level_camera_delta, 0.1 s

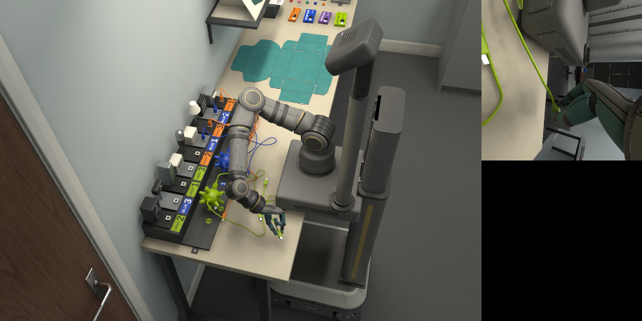R 35 1424 866, 18 80 -58, 96 -1 29, 2, tips 12 29 105, 13 49 106, 6 37 54. Base. Camera 1491, -5 77 64, 100 7 0

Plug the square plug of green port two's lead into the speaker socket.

R501497500500500500498t501509498i501491497m500500500 B500500500
